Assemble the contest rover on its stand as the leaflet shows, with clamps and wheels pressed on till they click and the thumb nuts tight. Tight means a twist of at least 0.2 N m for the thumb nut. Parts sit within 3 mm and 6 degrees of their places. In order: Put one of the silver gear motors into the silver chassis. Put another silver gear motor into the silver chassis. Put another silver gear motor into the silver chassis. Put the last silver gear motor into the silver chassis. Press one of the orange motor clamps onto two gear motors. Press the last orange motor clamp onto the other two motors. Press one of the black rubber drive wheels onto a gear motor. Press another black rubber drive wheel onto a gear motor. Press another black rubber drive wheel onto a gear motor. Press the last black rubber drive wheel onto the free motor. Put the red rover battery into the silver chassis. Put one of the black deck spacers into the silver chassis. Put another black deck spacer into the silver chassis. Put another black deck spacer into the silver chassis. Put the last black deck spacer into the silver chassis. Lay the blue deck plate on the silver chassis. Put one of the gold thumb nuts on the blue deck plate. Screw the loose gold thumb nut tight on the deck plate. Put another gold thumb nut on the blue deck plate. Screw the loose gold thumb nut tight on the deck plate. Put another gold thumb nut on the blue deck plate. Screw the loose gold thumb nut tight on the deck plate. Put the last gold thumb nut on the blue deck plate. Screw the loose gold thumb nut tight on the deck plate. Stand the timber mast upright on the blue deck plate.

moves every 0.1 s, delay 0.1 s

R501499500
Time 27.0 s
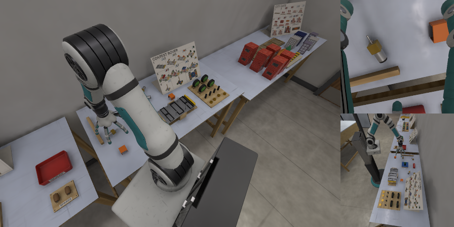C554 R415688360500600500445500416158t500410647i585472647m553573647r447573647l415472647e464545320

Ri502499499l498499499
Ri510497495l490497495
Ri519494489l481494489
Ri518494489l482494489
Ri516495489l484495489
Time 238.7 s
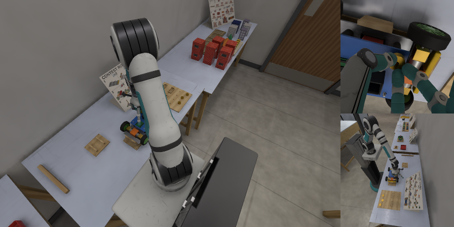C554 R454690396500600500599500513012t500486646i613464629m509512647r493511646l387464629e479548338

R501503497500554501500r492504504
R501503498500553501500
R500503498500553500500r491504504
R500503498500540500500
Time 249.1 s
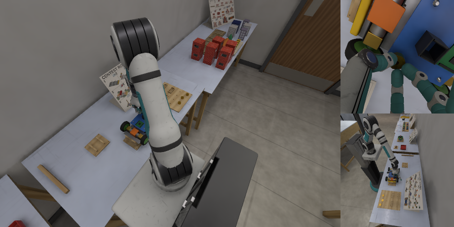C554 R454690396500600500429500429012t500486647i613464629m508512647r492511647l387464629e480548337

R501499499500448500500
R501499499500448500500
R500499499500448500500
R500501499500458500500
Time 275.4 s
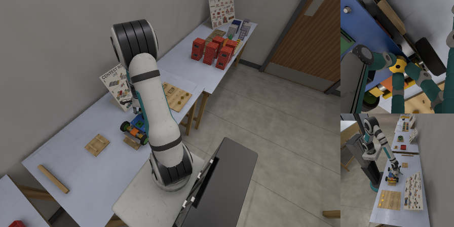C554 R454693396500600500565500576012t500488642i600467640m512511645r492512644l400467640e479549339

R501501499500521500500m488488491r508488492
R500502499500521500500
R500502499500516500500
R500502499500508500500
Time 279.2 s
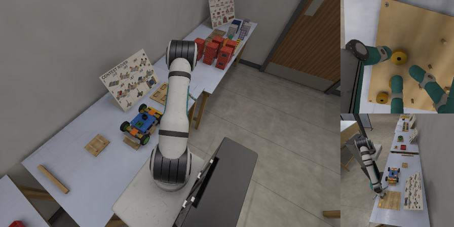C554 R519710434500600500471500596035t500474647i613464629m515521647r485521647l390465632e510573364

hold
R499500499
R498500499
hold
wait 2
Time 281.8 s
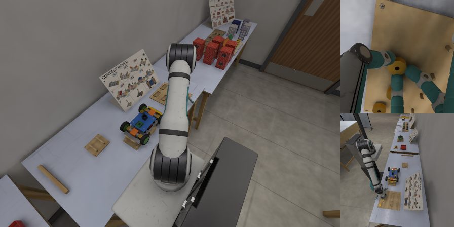C554 R518716434500600500471500596021t500482645i597468641m511516645r489515645l401468641e510577366

R500489499
R500482499i496502502m496493496r505494496
R500477498
R498470496i497501501l501500500
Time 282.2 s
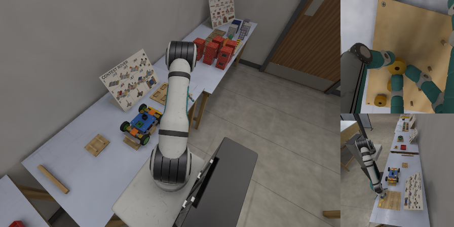C554 R518709434500600500471500596021t500482645i591471644m511515645r489515644l400467640e510573363

R496464494
R494457492t500506497m497494497r503495497l502501501
R491454489499500499500t500504498m498496498r502497498l504502503
R486460483t500505498r503496498l505502503
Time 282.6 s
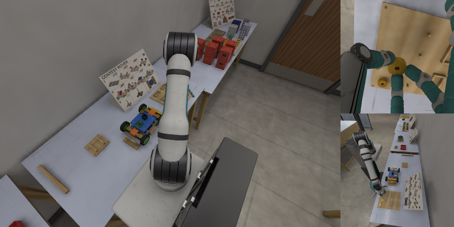C554 R515691431500600500471500596021t500481645i589471645m511515645r489515644l403468641e508561355

R479470476500499500500t500506497m497495497r504495497l504501502
R472483468t500508496m496494497l501500500
R467493462500499500500t500509495r505494496l501501500
R464498459500499499500t500505497m498496498r503497498l503501501
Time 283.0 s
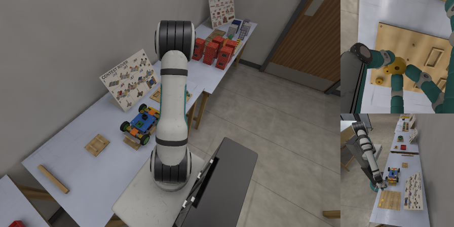C554 R504683418501600501470500595021t500482645i589471645m511515645r489514644l406469643e502550344

R463499458500498499500t500504498
R463499458l504501502
R463499458500499500500t500505498m497496498r503496498
R464500459500499500500t500507496m496495497r503495497
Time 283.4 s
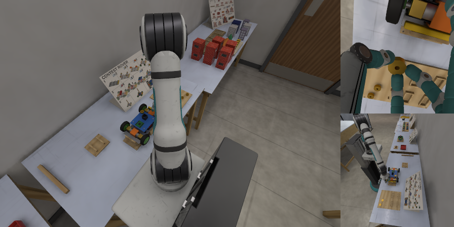C554 R488683400502600501468499595021t500481645i589471645m511515645r490515644l411471645e495543334

R465502460t500508496m496494497r504494497
R470508466500499500500t500509495r504494496
R477514474t500509496m495493497r505494496
R485516483499499501500
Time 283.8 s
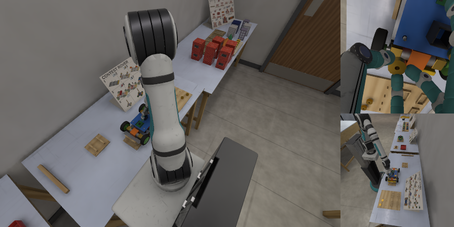C554 R474687386503600502467499594021t500482645i589471645m511515645r490514644l411471646e489540329

R492513489t500507497m496494497r504495497
R497507495t500506497m497495497
Rt500505497m498496497r503496498
hold
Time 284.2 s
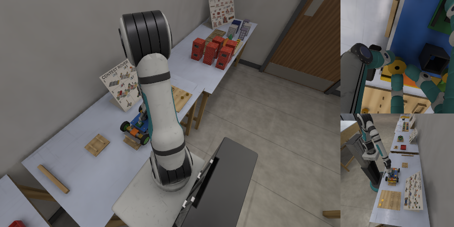C554 R472691383502600501466500594021t500481645i589471645m511515646r490514644l411471646e488542331

hold
Rm497496498
hold
R501500500
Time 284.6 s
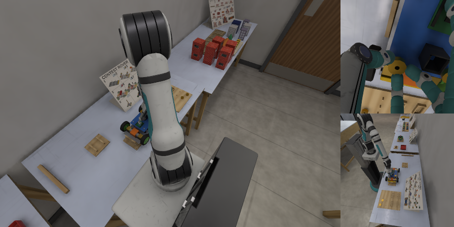C554 R472691383502600501466500594021t500481645i589471645m511515645r490514645l411471646e488542331

hold
R501499500
hold
hold
R501502500
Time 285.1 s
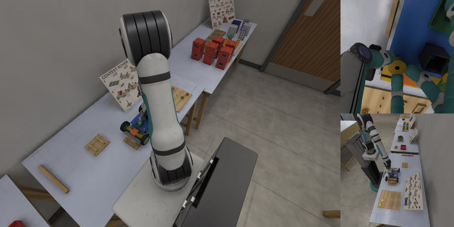C554 R472691383502600501466500594021t500481645i589471645m511515646r490514645l411471646e488542331

R502504500500500501500
R501504500
R501504500500502500500
R500502500500517500500
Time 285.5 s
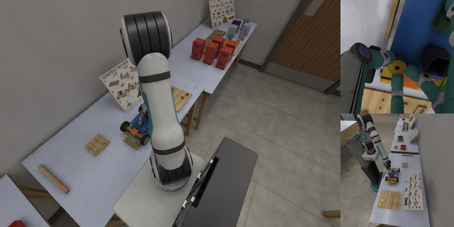C554 R472693383502600501467500595021t500481645i589471645m511515646r490515645l411471646e487543333

R501500499500533500500
R501499499500539500500t500507497m497495497r503494496
R501500500500540500500t500508497m496494497r504493496
R501500500500541500500t501509496m495493496r504492495
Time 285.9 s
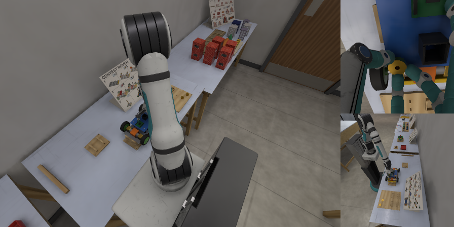C554 R472693383502600500521500598021t500481645i589471645m512515645r490514644l411471646e487543333

R501499499500538501500
R500500499500524501500t501510495
R500500499500508500500
Rt501507496m496495497r503494497
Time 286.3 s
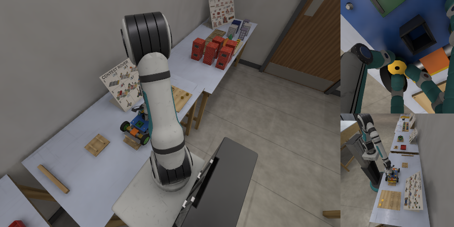C554 R472693383501600499555500583020t500482645i589471645m511515645r490514644l411471646e487543334

Rt501506497m497495498r503495497
Rt500504498m498497498r502496498
Rt500501499m499499499r501499499
R501499500t500499500m500500499r500500499
R501495500m501500500r500501500
R501491499r500500499
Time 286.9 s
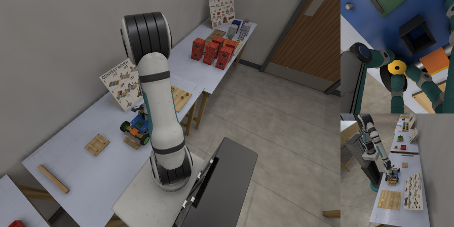C554 R473692383501600499555500584023t500480646i589471645m512516645r489515644l411471646e488543333

R501490498501501501500r500499500
R501493499501498501500t500499501i524492484m500501501r498503502l476492484
R501496499500479501500t500502501m498498501r499500503
R500498500500460501500t500503501r500500502
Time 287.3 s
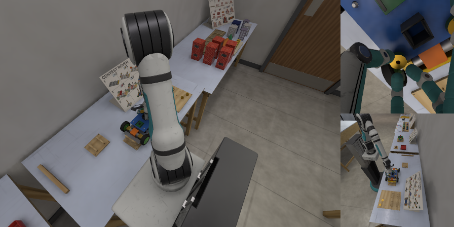C554 R473689383500600500544500590025t500480646i607465635m512516646r488517646l394465635e489541331

R500499500500452500500t500504500m497497500r502498501
R501500500500450500500t500505500m497497500r503496500
R501500499500450500500r503496500l499500499
R501499499500450500500t500503499m498498499r502497499
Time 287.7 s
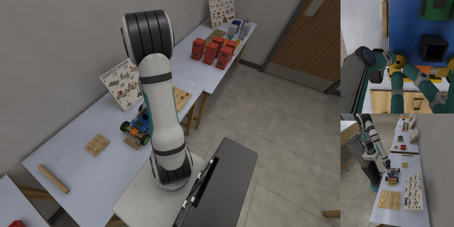C554 R473689383500600500471500596015t500485646i613463629m509513647r490513647l388463630e489541330

R500499500500449500500t500508496i497501502m495493496r504494496l502501502
R500499500500450500500t500501500i500501500m500499500r501499500l499500499
R500499499500450500500t500498501i501500499r500500501l498499498
R501499499500450500500
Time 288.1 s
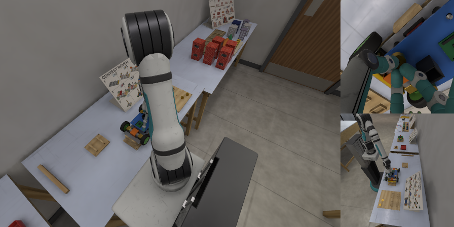C554 R473689383500600500413500549009t500488645i612464630m508510646r492511646l389464631e489541330

R501500499500450500500t500498501
R501500500500450500500
R500499500500450500500
R500499499500450500500
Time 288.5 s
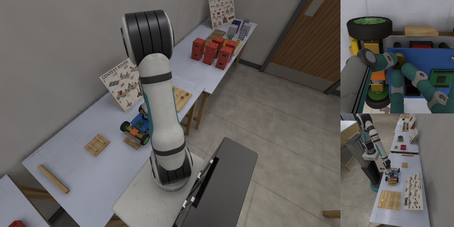C554 R473689383500600500403500475012t500486646i613463629m508511646r492511647l387463629e489541330

R500499499500450500500
R501499499500450500500
R501499500500450500500
R501500500500450500500
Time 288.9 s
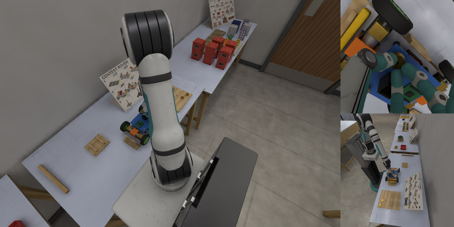C554 R473689383501600500447500415012t500486646i613463629m508511646r492511647l387463629e489541330

R501500499500450500500
R501500499500453501500
R500502500500471501500
R500505500500494500500
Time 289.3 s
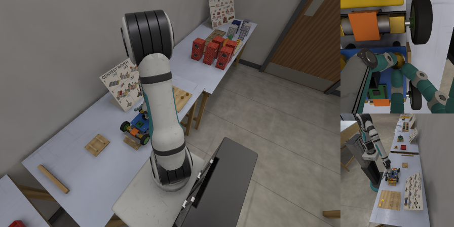C554 R473690383500600500507500400012t500486646i613463629m508511646r492511646l387463629e489541331

R501504499500521500500
R501503500501542500500
R501503501501551500500
R501503501500553500500r497500502
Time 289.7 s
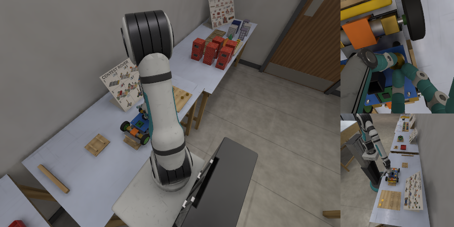C554 R472690384500600500458500409012t500486646i613463629m509511647r494512645l387463629e489542331

R501503500500554500500
R501503500500554499500r496500502
R502503500500554499500
R502503500500554500500r495500502
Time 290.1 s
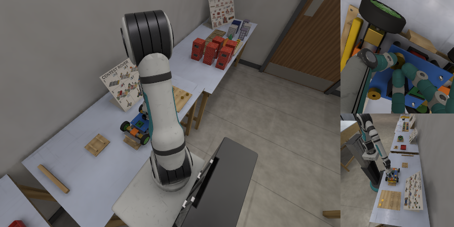C554 R472690384500600501406500466012t500486647i613463629m509511647r494512646l387463629e489542331

R502503499499553500500
R502503499499553500500r494500502
R502503499500554500500
R502503499500554500500r494500503
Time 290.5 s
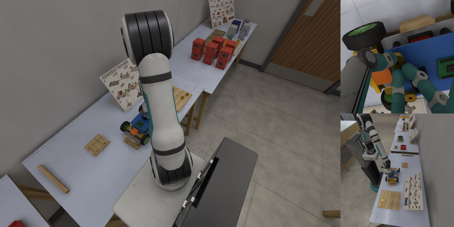C554 R472690384500600501410499544011t500486647i613463629m509511647r494511646l387463629e489541331

R502503499499553500500r493500503
R502503499499553500500
R502503498499554500500r492501503
R502503498499554500500
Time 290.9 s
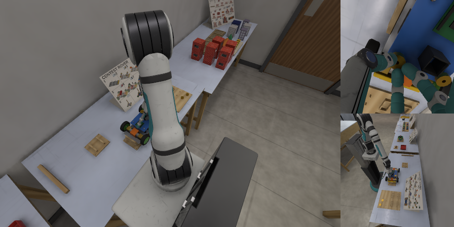C554 R472690384500600501468499595011t500486647i613463629m509511647r493510646l387463629e489542331

R502503498499554500500r492502503
R502503497499554500500r492503504
R501503497499553500500
R501503497499553500500r491504504
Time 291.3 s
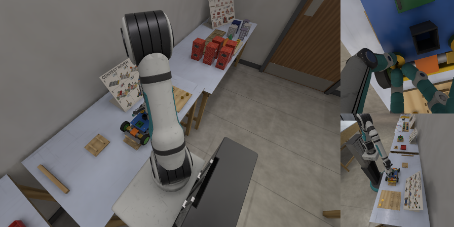C554 R472690384500600501545499589011t500486647i613463629m509511647r493510646l387463629e488542331

R501503497499554500500
R501503497500554501500
R501503497500553501500r492505504
R501503497499553500500
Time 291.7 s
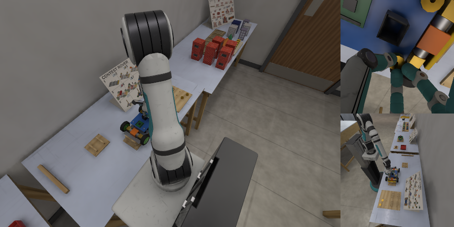C554 R472690384500600501595500530011t500486647i613463629m509511647r492510646l387463629e488542331

R501503498499554500500
R501503498500554500500r492505504
R500503498500554500500
R500503498500553501500r492506504
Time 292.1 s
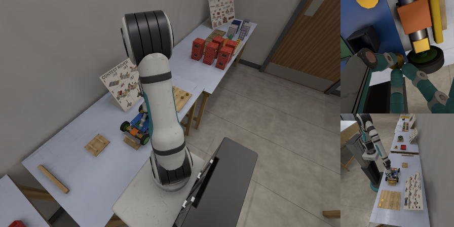C554 R473690384501600500588500453012t500486647i613463629m509511647r492510646l387463629e488542331

R500503498500553501500
R500503498500540500500
R500503498500519500500
hold
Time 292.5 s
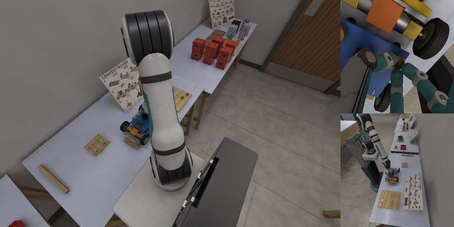C554 R473690384500600500551500414012t500486647i613463629m509511647r492511646l387463629e488542331

Rr492506504
hold
R500501499
R500498499r492507504
R500498499500487500500
R500498499500465500500r501500500
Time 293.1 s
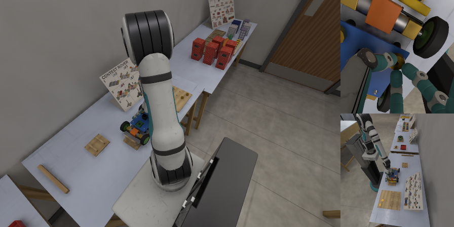C554 R473690383500600500552500415017t500486647i613463629m509511647r486515649l387463629e489541331

R500499499500452500500r506496497
R501499499500448500500
R501499499500448500500r504497498
R501499500500448500500r502498499
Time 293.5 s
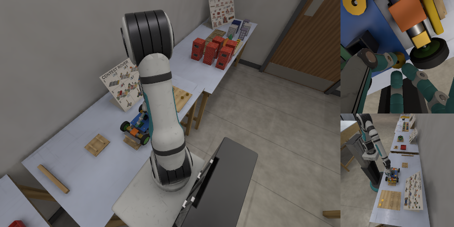C554 R473690383500600500595500470014t500486647i613463629m509511647r490513647l387463629e489541330

R501500500500448500500
R500500499500448500500
R500499499500448500500
R501499500500447500500
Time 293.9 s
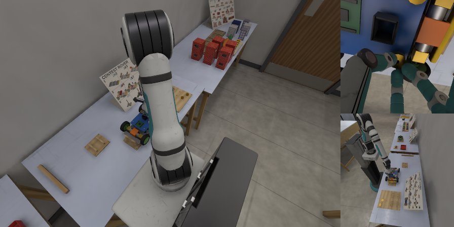C554 R472690383500600500588500547012t500486647i613463629m509511647r491511647l387463629e489541330

R501500500500447500500
R501500499500448500500
R501499499500448500500
R500499499500448500500
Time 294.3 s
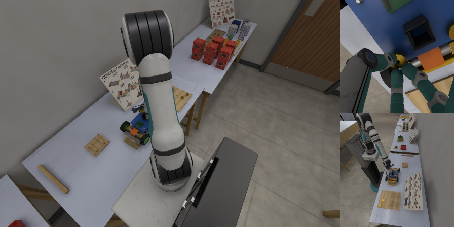C554 R473690383500600500528500596012t500486647i613463629m509511647r491511647l387463629e489541330

R500500499500448500500
R501500500500448500500
R501499500499448500500
R500499499500448500500
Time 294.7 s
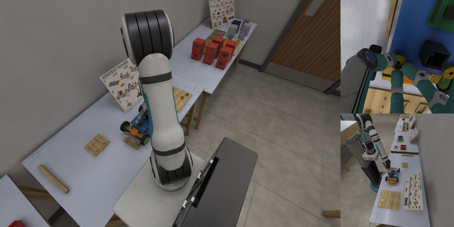C554 R473690383500600500451500587012t500486647i613463629m509511647r491511647l387463629e489541331

R500499499500448500500
R501499499500447500500
R501500500500447500500
R501500500500448500500
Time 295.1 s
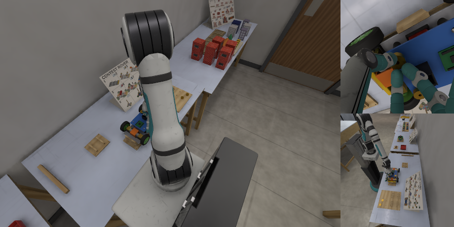C554 R473689383500600500403500526012t500486647i613463629m509511647r491511647l387463629e489541331

R500499500500448500500
R500499499500448500500
R500499499501448500500
R501500499501448500500
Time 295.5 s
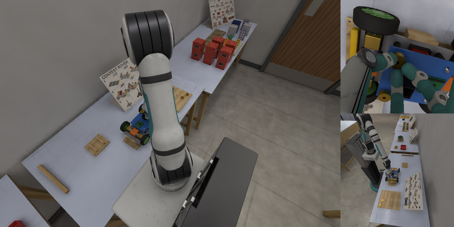C554 R473690383500600500414500450012t500486647i613463629m509511647r491511647l387463629e489541330

R501500499500448500500
R501499499500448500500
R501499500500448500500
R501500500500454500500
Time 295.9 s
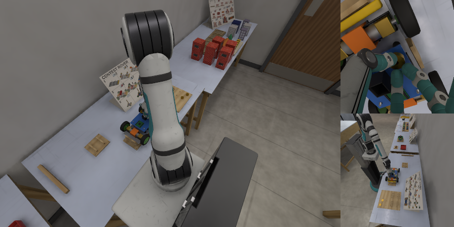C554 R473690383500600500475500403012t500486647i613463629m509511647r491511647l387463629e489541330

R500503499500474500500
R500505499500499500500
R501504499500525500500
R501502500500544500500
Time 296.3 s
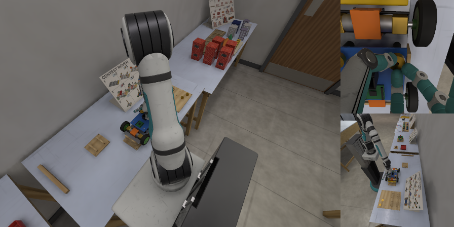C554 R472691383500600500499500400012t500486646i613463629m509511647r492512647l387463629e488542332

R501502500500552500500
R501502500500554500500m499501500
R501502499500554500500t500499501
R501502499500554500500
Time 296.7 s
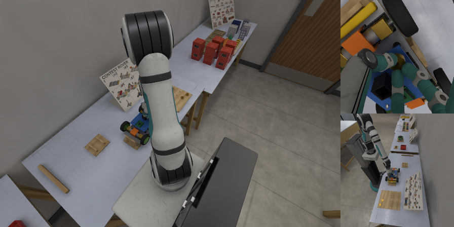C554 R472691384500600500430500428012t500487646i613463629m509511647r492512647l387463629e488542332

R501502500500553500500m498500500
R501502500500553500500
R501502499500554500500m498500500r498498500
R501502499500554500500t500498501
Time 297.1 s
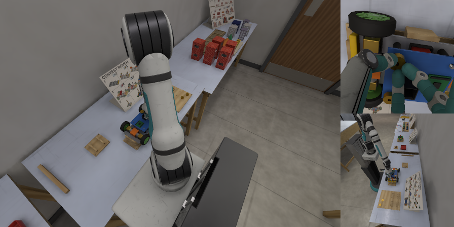C554 R472691384500600500400500499012t500487646i613463629m509511647r493512647l387463629e488542332

R502502500500553500500r498498500
R502502500499553500500
R502502499499554500500t500497501
R502502499500554500500
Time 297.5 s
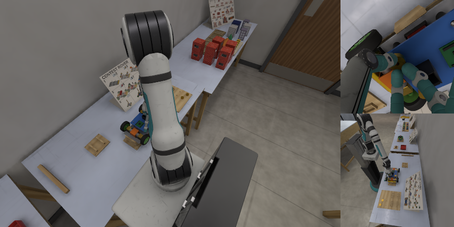C554 R472690384500600500430500571012t500487647i613463629m509511647r491511647l387463629e489542332

R502502499500553500500m497501500
R501502499500553500500t500499500
R502502499500554500500m496502500
R502502499499554500500t500500499r500499500
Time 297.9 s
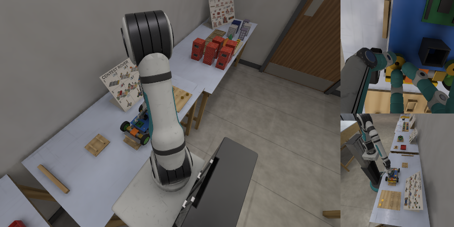C554 R472691384500600501501499600013t500484647i613463629m509510647r491511647l387463629e489542331

R502502498499553500500t500501500
R502502498499553500500t500501500
R501502498500553500500t500501500m496503500r501500500
R501502498500554500500t500501500
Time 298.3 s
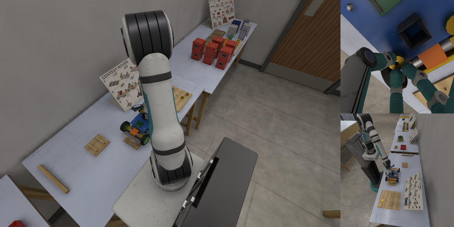C554 R472691384500600500572500569012t500485647i613463629m509510647r491510647l387463629e489542331

R501502498500554500500r501501500
R501502499499553500500
R501502499499553500500t500502499
R501502499500554500500m499500500
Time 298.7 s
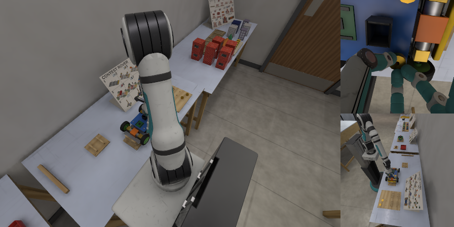C554 R473691384500600500600500497012t500485647i613463629m506513647r492511646l387463629e488542332

R501502499500554500500m500500499
R501502499500553500500
R501501499500552500500m501500500
R501501499500536500500m501499500
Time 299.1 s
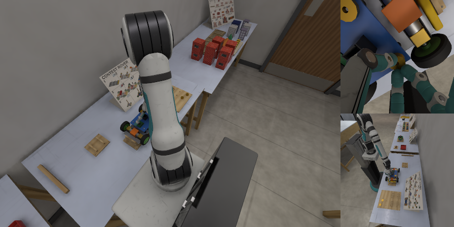C554 R473691383500600500568500427012t500487646i613463629m507513646r492511646l387463629e488542332

Rm501499500
R501501500500503500500
hold
Rt500499500r499500500
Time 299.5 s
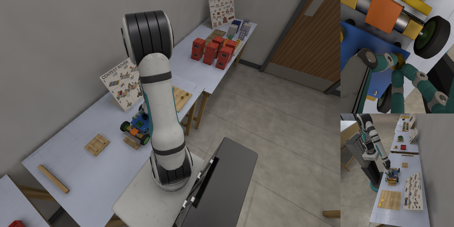C554 R473691383500600500550500414012t500487646i613463629m508512646r492512646l387463629e489542332

R501499500
R501496500500499500500t500499501
R500496499500483500500
R500498499500462500500
R501499499500450500500
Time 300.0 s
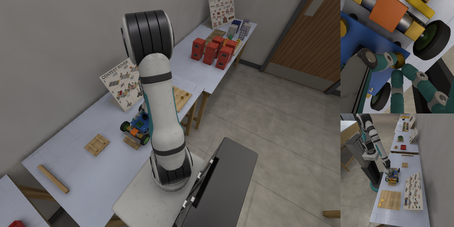C554 R472690383500600500572500431013t500486647i613463629m508512646r491512647l387463629e489541331

R501499500500448500500
R501499500500448500500
R500500499500448500500
R500500499500448500500
